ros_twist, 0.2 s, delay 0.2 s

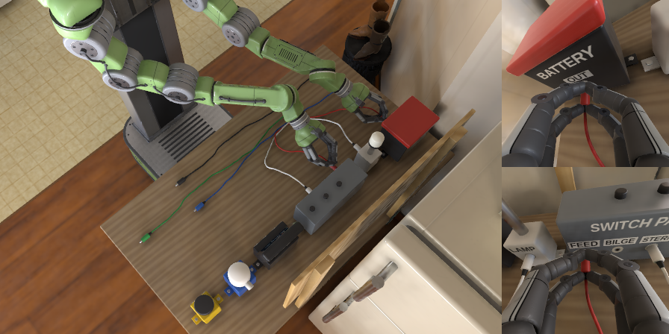R 697 143 66, 83 5 -56, 0 -100 -9, 0, tips 18 -4 145, 18 4 145, -18 9 147, -18 -9 146. L 697 379 61, 79 35 -51, 0 -82 -57, 0, tips 18 4 145, 18 -5 145, -18 -9 147, -18 9 147. Base. Camera 982 -426 1469, -29 25 -92, 68 74 -2

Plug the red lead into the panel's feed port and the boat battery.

right_twist: {linear: {x: 0.025, y: 0.001, z: 0.001}, angular: {x: 0.00, y: 0.00, z: 0.00}}
right_gripper: {position: 0.000}
right_thumb: {thumb_x: 0.000, thumb_y: 0.000, thumb_z: 0.000}
right_index: {index_x: 0.000, index_y: 0.000, index_z: 0.000}
right_middle: {middle_x: 0.000, middle_y: 0.000, middle_z: 0.000}
right_ring: {ring_x: 0.000, ring_y: 0.000, ring_z: 0.000}
left_twist: {linear: {x: 0.025, y: -0.001, z: 0.006}, angular: {x: 0.00, y: 0.00, z: 0.00}}
left_gripper: {position: 0.000}
left_thumb: {thumb_x: 0.000, thumb_y: 0.000, thumb_z: 0.000}
left_index: {index_x: 0.000, index_y: 0.000, index_z: 0.000}
left_middle: {middle_x: 0.000, middle_y: 0.000, middle_z: 0.000}
left_ring: {ring_x: 0.000, ring_y: 0.000, ring_z: 0.000}
cmd_vel: {linear: {x: 0.000, y: 0.000}, angular: {z: 0.00}}
